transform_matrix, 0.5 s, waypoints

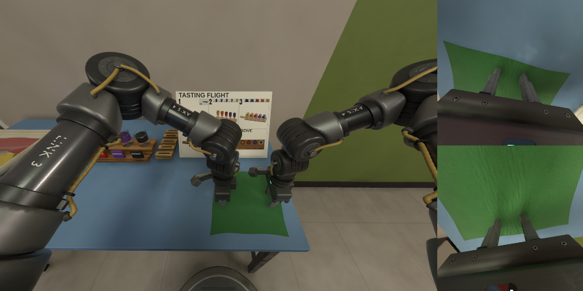R 395 -191 833, 0 0 -100, 100 -1 0, 41. L 400 -11 833, 0 0 -100, 100 -1 0, 41. Base. Head 0 43. Camera 132 0 1344, 73 0 -68, 0 -100 0
right matrix: 0.005 1.000 0.000 0.395 1.000 -0.005 -0.002 -0.191 -0.002 0.000 -1.000 0.833; gripper: 0.041
left matrix: 0.005 1.000 0.001 0.400 1.000 -0.005 0.002 -0.011 0.002 0.001 -1.000 0.833; gripper: 0.041
base: 0.000 0.000 0.000
head: 0.001 0.750

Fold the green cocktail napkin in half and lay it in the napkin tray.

right matrix: 0.005 1.000 0.000 0.396 1.000 -0.005 -0.001 -0.191 -0.001 0.000 -1.000 0.830; gripper: 0.035
left matrix: 0.005 1.000 0.001 0.400 1.000 -0.005 0.003 -0.011 0.003 0.001 -1.000 0.831; gripper: 0.035
base: 0.000 0.000 -0.001
head: -0.002 0.750
